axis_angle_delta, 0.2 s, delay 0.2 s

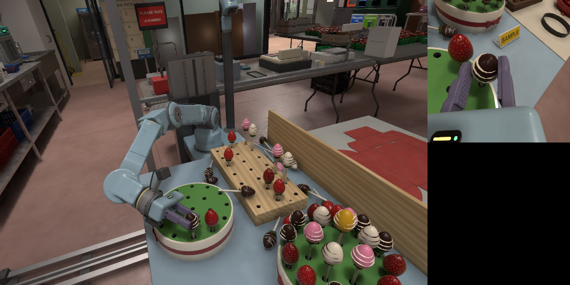R 768 -274 136, 72 65 -23, 67 -59 45, 36. Base. Camera 1153 -314 556, -83 26 -50, 34 94 -7

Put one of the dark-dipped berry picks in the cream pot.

position: 0.0 0.0 -1.2; gripper: 3.4
base: 0.0 0.0 0.0
